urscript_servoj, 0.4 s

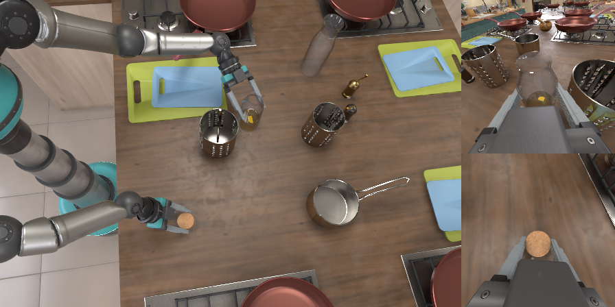R joints 68 -1 -118 61 -139 34 -110, 496 121 18, 49 30 -81, 51 -86 -1, 50. L joints 14 41 28 45 90 -65 -86, 456 513 111, 83 -29 -47, -34 -94 -1, 68. Torso joints 439. Camera 640 41 1014, -16 32 -93, 80 59 7
servoj([1.1811, -0.0251, -2.0648, 1.0622, -2.4343, 0.5918, -1.9180]) # right
rq_move(96) # right
servoj([0.2439, 0.7222, 0.4887, 0.7910, 1.5686, -1.1308, -1.5096]) # left
rq_move(40) # left
set_torso([0.439])

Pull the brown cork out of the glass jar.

servoj([1.1777, -0.0284, -2.0657, 1.0543, -2.4343, 0.5901, -1.9183]) # right
rq_move(128) # right
servoj([0.2863, 0.7166, 0.4805, 0.6982, 1.5703, -1.1286, -1.5827]) # left
rq_move(71) # left
